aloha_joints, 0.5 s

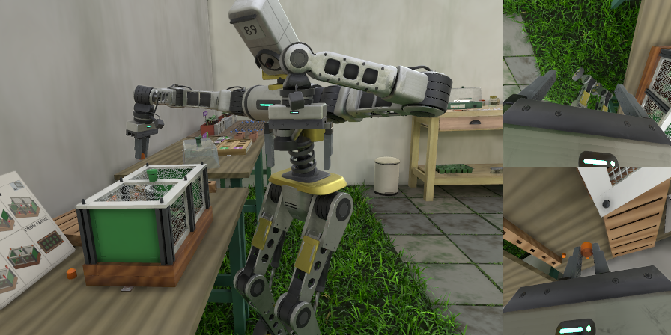R joints 103 65 -96 111 -95 97 -72, 426 -329 233, 11 -20 -97, 89 46 0, 21. L joints 115 79 -95 115 -77 106 -113, 350 361 291, 0 0 -100, 50 -87 0, 110. Torso joints 394. Base. Camera 873 867 457, -60 -76 -23, -78 63 -5
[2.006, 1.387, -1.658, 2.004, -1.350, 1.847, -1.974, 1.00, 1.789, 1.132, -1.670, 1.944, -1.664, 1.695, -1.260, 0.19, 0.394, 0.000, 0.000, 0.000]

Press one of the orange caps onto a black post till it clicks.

[2.007, 1.386, -1.657, 2.003, -1.349, 1.847, -1.974, 1.00, 1.784, 0.933, -1.628, 1.928, -1.614, 1.730, -1.118, 0.00, 0.395, 0.000, 0.000, 0.000]
